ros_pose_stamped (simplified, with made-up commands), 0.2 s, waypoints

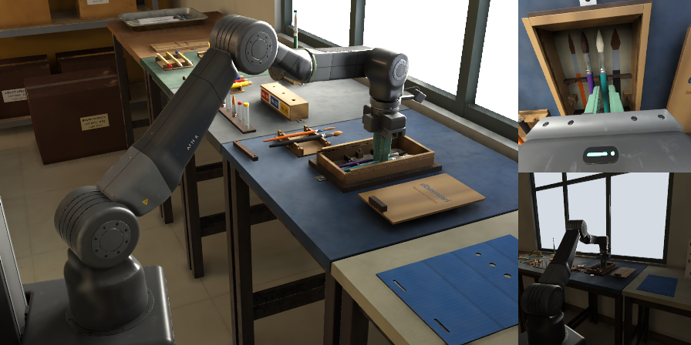R 712 239 29, 0 1 -100, 17 -98 -1, 15. Base. Camera 158 -925 617, 19 88 -44, 97 -22 -2
pose: {position: {x: 0.7123, y: 0.2388, z: 0.0291}, orientation: {x: -0.996, y: -0.087, z: -0.001, w: 0.003}}
gripper: {position: 0.0152}
base: {forward: 0.0000, left: 0.0000, turn_left: 0.000}

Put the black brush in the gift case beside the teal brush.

pose: {position: {x: 0.6964, y: 0.2576, z: 0.0779}, orientation: {x: -0.996, y: -0.094, z: -0.001, w: 0.000}}
base: {forward: 0.0000, left: 0.0007, turn_left: 0.000}
